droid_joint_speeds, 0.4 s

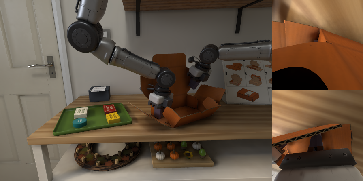R joints 10 23 -59 103 7 -65 39, 363 -49 117, 38 21 -90, 41 -91 -4, 0. L joints 23 32 -94 97 15 -71 124, 235 143 18, 13 10 -99, 61 -80 -1, 3. Torso joints 682. Base. Camera -381 241 288, 97 0 -25, -1 -100 -3

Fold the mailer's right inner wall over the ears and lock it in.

[-0.27, 0.18, 0.55, 0.13, 0.24, 0.15, 0.64, 0.57, 0.00, 0.00, -0.01, 0.00, 0.00, -0.01, -0.01, 0.96, 0.000, 0.000, 0.000, 0.000]
